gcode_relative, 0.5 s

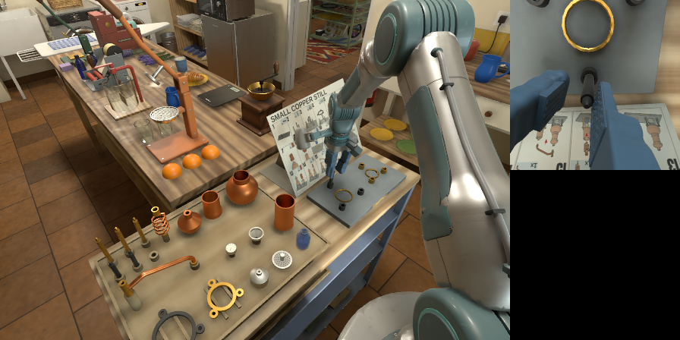R 457 -464 91, 0 0 -100, 42 91 0, 26. Base. Camera 148 234 738, 52 -55 -66, -74 -67 -3

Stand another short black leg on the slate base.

G91 G1 X20.7 Y53.4 Z58.1
